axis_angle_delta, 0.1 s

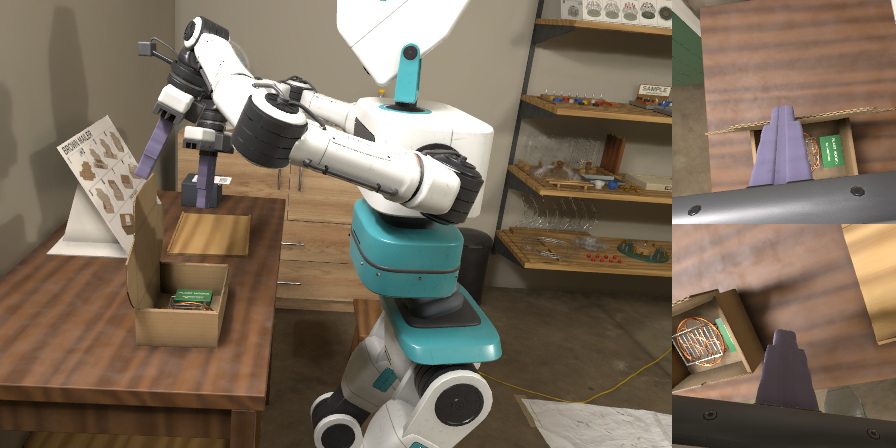R 457 -199 171, 7 23 -97, -55 -81 -23, 0. L 547 40 307, 42 -2 -91, -5 -100 0, 0. Base. Camera 371 1118 604, -16 -93 -33, -99 14 9

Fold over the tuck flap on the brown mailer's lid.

right position: 0.2 -0.3 0.3; rotation: 0.17 -0.21 0.96 8.3
left position: 0.0 0.0 0.0
base: 0.0 0.0 0.0
